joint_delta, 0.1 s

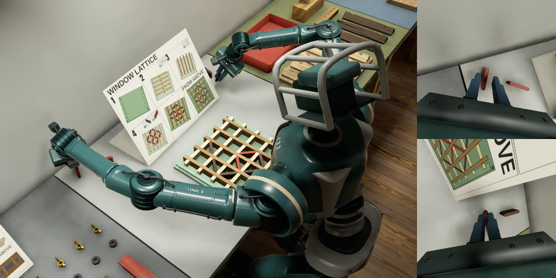R joints 108 54 -110 95 -95 64 -41, 570 -285 58, 41 4 -91, 91 -10 41, 9. L joints 95 32 -99 33 -69 68 -31, 701 348 61, 38 -21 -90, -49 -87 0, 26. Torso joints 249. Base. Camera -211 802 1161, 41 -53 -74, -80 -60 -1

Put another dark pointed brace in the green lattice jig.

R533503496520590581490491 L500500500499500500500500 B500500500
